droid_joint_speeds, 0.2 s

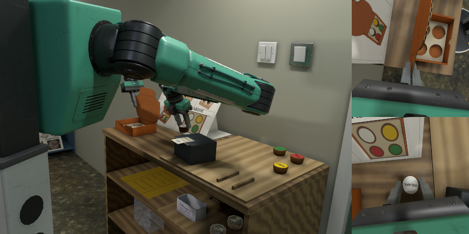R joints 65 41 -79 114 -134 95 93, 578 -194 886, 37 -18 -91, -40 -92 2, 42. L joints 70 14 -53 45 -102 99 -94, 751 134 906, -21 -35 -91, -87 49 1, 2. Torso joints 638. Base. Camera -553 -598 1216, 90 35 -24, 37 -93 3

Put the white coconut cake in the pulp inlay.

[0.07, -0.57, -0.04, -0.21, -0.11, 0.28, 0.19, 0.63, 0.00, 0.00, 0.00, 0.01, 0.00, 0.00, 0.00, 0.96, 0.000, 0.000, 0.000, 0.00]
